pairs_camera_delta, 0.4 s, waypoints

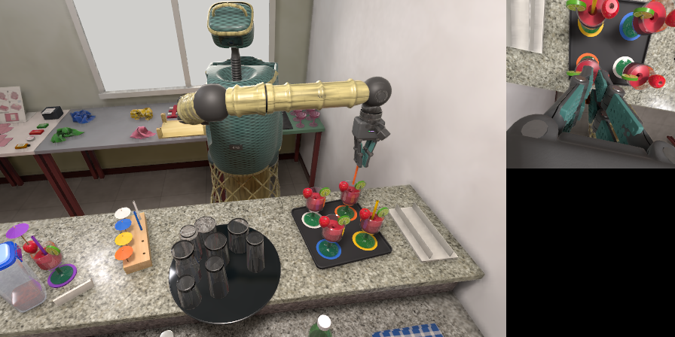R 365 -30 962, 3 85 53, -100 4 -1, 7. Base. Camera 1954, -2 -79 -61

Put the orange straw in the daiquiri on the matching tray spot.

position x=+0 y=+37 z=+29 grip=+1 | base forward=+0 left=+0 turn_left=+0.0
